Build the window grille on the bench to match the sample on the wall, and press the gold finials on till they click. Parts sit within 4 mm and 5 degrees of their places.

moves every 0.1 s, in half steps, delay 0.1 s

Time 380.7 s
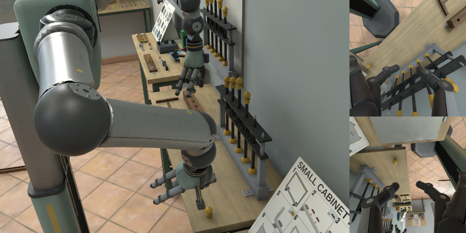C529 R496655428491586549402500481037t500472645i523602629m500526647r477603629e457552348 L507630543500600500556500583036t500528645i523397629m500474647r477398629e474525601

L441528589
R499502504498502499500 L441528589
R502516513491508501500 L442528587
R509532526485514502500 L442528587
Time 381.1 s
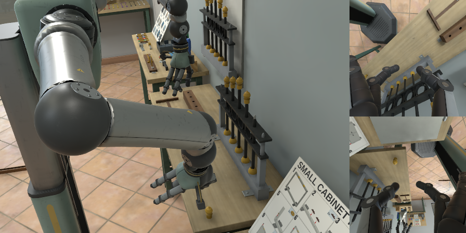C529 R496655428491587549402500482037t500472645i523602629m500526647r477603629e457553348 L494637562500600500556500583036t500528645i523397629m500474647r477398629e458531617

R515548538479520502500 L444528587
R519560546474524502500e593534544 L443528589
R519562548474526502500e600534556 L444528585e393548540
R519562546472526502500 L442528587e390552531
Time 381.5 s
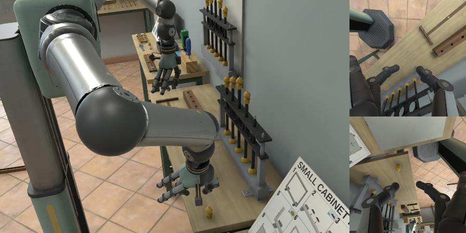C529 R499666435495593536400497496037t500472645i523602629m500526647r477603629e472558354 L481643581500600499556500583036t500528645i523397629m500474647r477398629e436538629

R517562545472526502500 L440528586
R518562543472526502500 L442528585
R520564544472526502500 L442528587
R520560544472526502500 L444526581
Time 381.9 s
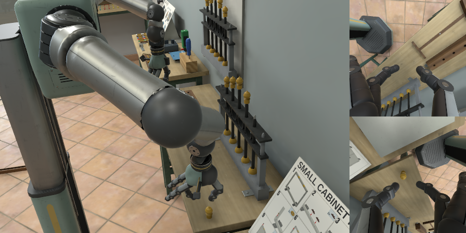C529 R504680445499599517401496516037t500472645i523602629m500526647r477603629e492568371 L469649600500600499556500583036t500528645i523397629m500474647r477398629e411548634

R514546536479520502500 L455520564
R509532524485514500500 L470514543
R503518509 L483504520
R500504500498502499500 L493498502
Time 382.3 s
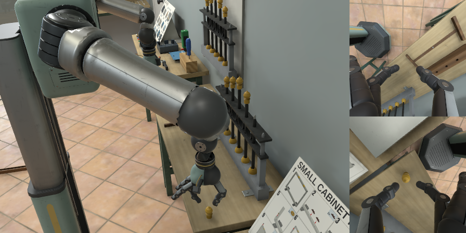C529 R508691453500600501405500532037t500472645i523602629m500526647r477603629e503577390 L459655614500600499556501583036t500528645i523397629m500474647r477398629e395553633

hold
hold
hold
hold
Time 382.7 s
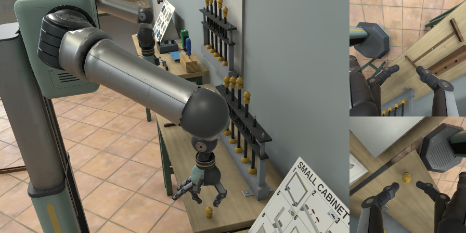C529 R508691453500600500405500533037t500472645i523602629m500526647r477603629e504578391 L459655615500600500556500583036t500528645i523397629m500474647r477398629e394553632

L501498498
L501498496
hold
L499498496
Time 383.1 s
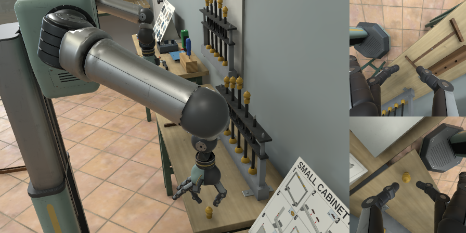C529 R508691453500600500405500532037t500472645i523602629m500526647r477603629e504578391 L459655615500600500556500583036t500528645i523397629m500474647r477398629e394553633

hold
hold
R501516498t500503500m500496500
R503534497t500505500m500494500
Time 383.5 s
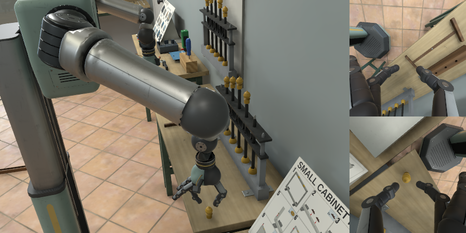C529 R508691453500600500405500532037t500472645i523602629m500526647r477603629e504578391 L459655615500600500556500583036t500528645i523397629m500474647r477398629e395553633

R501542496e501516517
R501540498t500505500m500494500
R500530500t500505500m500494500
R499518497t500505500m500494500
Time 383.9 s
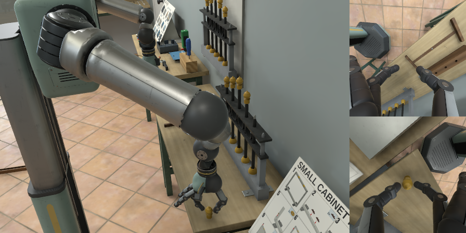C529 R509700453500600500405500532026t500476645i523602629m500520647r477603629e504581394 L459655615500600500556500583036t500528645i523397629m500474647r477398629e395552633

R499506497t500505500m500494500
Rt500501499m500496498r500499501
Rt500504498i500496503m500491496r500496503
Rt500508497i500494505m500486494r500494505
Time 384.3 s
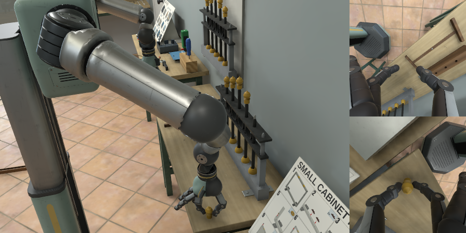C529 R509702453500600500405500532020t500479645i523602629m500517647r477603629e503583395 L459655615500600500556500583036t500528645i523397629m500474647r477398629e395552633

Rt500509497i500494505r500494505
Rt500510497i500494505m500487495r500494505
Ri500494505m500487495r500494505
Ri500493505r500493505
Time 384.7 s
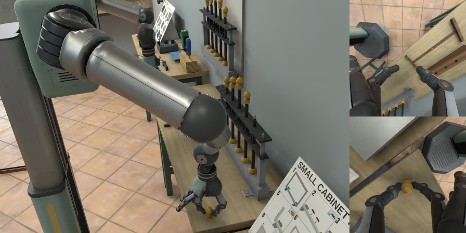C529 R509702453500600500405500532018t500480644i523596634m500515646r477596634e503583395 L459655615500600500556500583036t500528645i523397629m500474647r477398629e395552633

Ri500493504r500493504
Ri500493504r500494504
Ri500493504r500494504
Ri500493504r500493504
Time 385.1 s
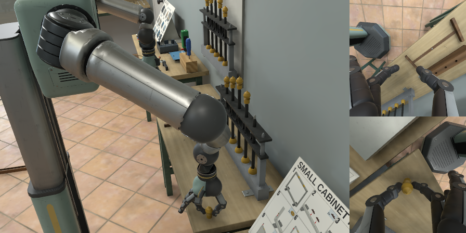C529 R509702453500600500405500533018t500480644i523588640m500515646r477588640e503583395 L459655615500600500556500583036t500528645i523397629m500474647r477398629e395552633

R498496499i500493504r500496502
R498480499i500493503
R502458501r500498501
R512436508500502500500
